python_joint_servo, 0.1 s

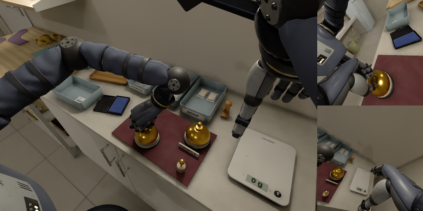R joints 123 53 -80 102 -91 97 -131, 500 -246 1205, 0 0 -100, 100 0 0, 96, tips 15 -12 123, 21 106 124, 4 106 125, -13 107 122, -28 104 102. L joints 102 4 -104 73 125 -113 -147, 458 27 946, -1 0 -100, 81 -58 -1, 17, tips 17 -30 124, 24 -62 125, 6 -60 125, -10 -43 56, -22 -41 51. Torso joints 618. Camera 265 -272 1409, 46 52 -72, 71 -70 -5
right.servo_j([2.149, 0.932, -1.392, 1.788, -1.583, 1.701, -2.290])
right.gripper.move(0.096)
right.move_thumb(0.015, -0.012, 0.123)
right.move_index(0.021, 0.106, 0.124)
right.move_middle(0.004, 0.106, 0.125)
right.move_ring(-0.013, 0.107, 0.122)
right.move_little(-0.028, 0.104, 0.102)
left.servo_j([1.777, 0.067, -1.811, 1.269, 2.183, -1.978, -2.562])
left.gripper.move(0.017)
left.move_thumb(0.017, -0.030, 0.124)
left.move_index(0.024, -0.062, 0.125)
left.move_middle(0.006, -0.060, 0.125)
left.move_ring(-0.010, -0.043, 0.056)
left.move_little(-0.022, -0.041, 0.051)
torso.move(0.618)

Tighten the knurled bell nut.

right.servo_j([2.148, 0.930, -1.393, 1.786, -1.584, 1.701, -2.290])
left.servo_j([1.777, 0.068, -1.811, 1.274, 2.174, -1.976, -2.568])
left.gripper.move(0.002)
left.move_thumb(0.013, -0.043, 0.120)
left.move_index(0.023, -0.054, 0.123)
left.move_middle(0.007, -0.056, 0.123)
left.move_little(-0.021, -0.041, 0.051)
